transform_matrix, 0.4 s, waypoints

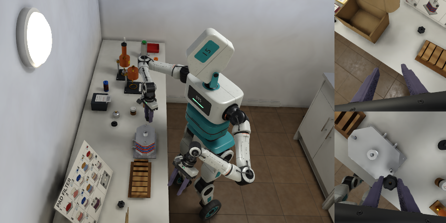R 334 -236 171, 0 0 -100, 1 -100 0, 37. L 509 301 205, 41 5 -91, 13 -99 0, 60. Base. Camera 1116 945 1553, -46 -58 -68, -82 56 7
right matrix: 1.000 0.013 0.001 0.334 0.013 -1.000 0.000 -0.236 0.001 0.000 -1.000 0.171; gripper: 0.037
left matrix: 0.905 0.129 0.406 0.509 0.118 -0.992 0.051 0.301 0.409 0.002 -0.913 0.205; gripper: 0.060
base: 0.000 0.000 0.000

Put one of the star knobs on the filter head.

right matrix: 1.000 0.012 0.001 0.339 0.012 -1.000 -0.001 -0.236 0.001 0.001 -1.000 0.166; gripper: 0.000
